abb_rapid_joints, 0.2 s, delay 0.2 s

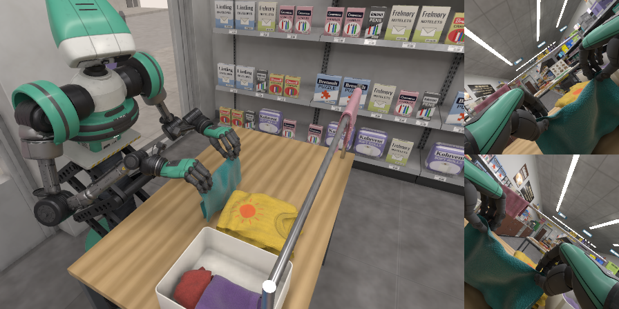R joints 17 19 -22 131 -3 -51 22, 554 -84 131, 64 16 -75, 73 19 66, 4, tips 16 39 123, 21 56 125, 4 58 125, -12 52 121, -27 55 110. L joints 17 18 -22 131 -2 -53 21, 551 80 136, 63 -17 -76, -73 20 -65, 4, tips 16 -39 123, 21 -57 125, 4 -58 124, -12 -53 122, -27 -55 110. Torso joints 171. Base. Camera 931 -619 666, -39 74 -55, 89 46 -2
T_ROB_R: MoveAbsJ [16.5,19.2,-21.6,130.7,-3.4,-50.5,22.2], vmax, fine, tool0;
T_ROB_R: g_MoveTo 3.5;
T_ROB_R: Set_thumb [15.9,38.6,123.1];
T_ROB_R: Set_index [20.9,56.5,124.7];
T_ROB_R: Set_middle [3.6,57.8,125.0];
T_ROB_R: Set_ring [-12.2,52.1,121.5];
T_ROB_R: Set_little [-26.9,54.9,109.5];
T_ROB_L: MoveAbsJ [17.2,18.4,-21.8,131.4,-2.3,-52.7,21.1], vmax, fine, tool0;
T_ROB_L: g_MoveTo 3.5;
T_ROB_L: Set_thumb [16.0,-38.8,123.4];
T_ROB_L: Set_index [21.1,-56.9,124.8];
T_ROB_L: Set_middle [4.3,-57.9,124.5];
T_ROB_L: Set_ring [-12.5,-53.3,121.9];
T_ROB_L: Set_little [-27.1,-55.4,109.5];
Set_torso [171.1];
Set_base [0.0,0.0,0.0];

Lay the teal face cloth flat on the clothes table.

T_ROB_R: MoveAbsJ [13.2,20.3,-21.9,131.8,-3.3,-50.5,22.2], vmax, fine, tool0;
T_ROB_R: g_MoveTo 0.0;
T_ROB_R: Set_thumb [16.0,46.7,120.2];
T_ROB_R: Set_index [20.4,52.4,123.7];
T_ROB_R: Set_middle [3.7,56.3,124.5];
T_ROB_R: Set_ring [-12.2,52.7,121.5];
T_ROB_R: Set_little [-27.0,54.8,109.5];
T_ROB_L: MoveAbsJ [13.5,19.2,-21.9,132.8,-2.8,-52.7,21.5], vmax, fine, tool0;
T_ROB_L: g_MoveTo 0.3;
T_ROB_L: Set_thumb [16.0,-47.2,120.5];
T_ROB_L: Set_index [20.8,-52.2,123.2];
T_ROB_L: Set_middle [4.4,-55.8,123.7];
T_ROB_L: Set_ring [-12.4,-53.2,121.7];
T_ROB_L: Set_little [-27.0,-55.4,109.5];
Set_base [-0.1,0.1,0.0];
